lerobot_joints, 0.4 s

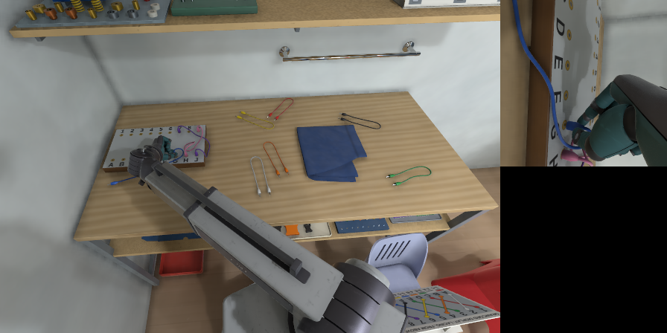R joints -46 82 161 -53 -56 17, 653 418 888, 40 -57 -72, 82 58 1, 0, tips 15 43 121, 16 62 122, 6 36 82, -8 28 66, -17 30 58. Torso joints 635. Base. Head -5 53. Camera 27 166 1606, 60 -5 -80, -8 -100 0
{"j1.pos": -46.2, "j2.pos": 81.7, "j3.pos": 160.8, "j4.pos": -53.1, "j5.pos": -55.6, "j6.pos": 16.9, "grip.pos": 0, "thumb_x.pos": 15.4, "thumb_y.pos": 43.2, "thumb_z.pos": 120.9, "index_x.pos": 15.9, "index_y.pos": 62.1, "index_z.pos": 122.2, "middle_x.pos": 6.1, "middle_y.pos": 35.6, "middle_z.pos": 82.0, "ring_x.pos": -7.7, "ring_y.pos": 28.2, "ring_z.pos": 66.3, "little_x.pos": -16.8, "little_y.pos": 30.2, "little_z.pos": 57.8, "t1.pos": 634.7, "forward.pos": 0.0, "left.pos": 0.0, "turn_left.pos": 0.0, "pan.pos": -4.6, "tilt.pos": 53.2}

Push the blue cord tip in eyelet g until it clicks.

{"j1.pos": -46.1, "j2.pos": 81.1, "j3.pos": 161.4, "j4.pos": -53.2, "j5.pos": -55.4, "j6.pos": 17.3, "grip.pos": 0, "thumb_x.pos": 18.5, "thumb_y.pos": 67.0, "thumb_z.pos": 108.9, "index_x.pos": 19.7, "index_y.pos": 37.0, "index_z.pos": 113.1, "middle_x.pos": 6.1, "middle_y.pos": 34.8, "middle_z.pos": 77.4, "ring_x.pos": -7.7, "ring_y.pos": 28.0, "ring_z.pos": 64.0, "little_x.pos": -16.1, "little_y.pos": 30.8, "little_z.pos": 57.0, "t1.pos": 634.2, "forward.pos": 0.1, "left.pos": -0.2, "turn_left.pos": 0.0, "pan.pos": -4.7, "tilt.pos": 53.2}
